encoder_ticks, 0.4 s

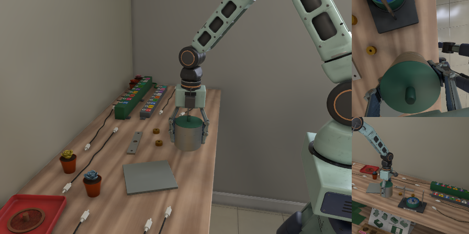R joints 24 30 8 113 -7 38 -115, 457 -132 926, 0 0 -100, -97 -23 0, 91. Torso joints 394. Base. Camera 267 733 1391, 24 -88 -40, -96 -28 3
2322,2391,2141,3331,1974,2478,742,91,394,0,0,2048

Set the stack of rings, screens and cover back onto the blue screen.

2380,2315,2157,3235,1996,2650,675,83,394,0,0,2048
